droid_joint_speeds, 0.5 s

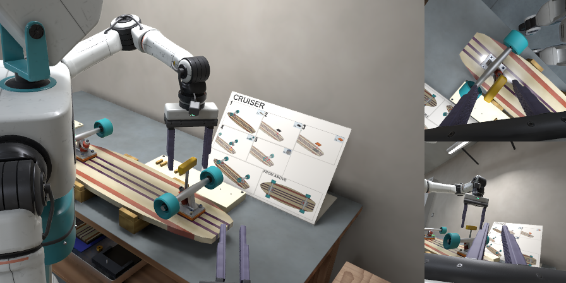R joints 1 28 2 89 -39 75 -94, 449 -179 190, 28 88 37, 95 -30 0, 30. L joints 111 32 -103 105 -73 85 -23, 427 114 191, 0 0 -100, -100 6 0, 81. Torso joints 392. Base. Camera 151 -827 748, 30 84 -44, 95 -30 8

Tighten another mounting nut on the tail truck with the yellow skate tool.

[0.00, 0.00, 0.00, 0.00, 0.00, 0.00, 0.00, 0.77, 0.18, -0.04, -0.21, 0.00, 0.13, -0.15, 1.86, 0.37, -0.001, 0.000, 0.000, 0.000]
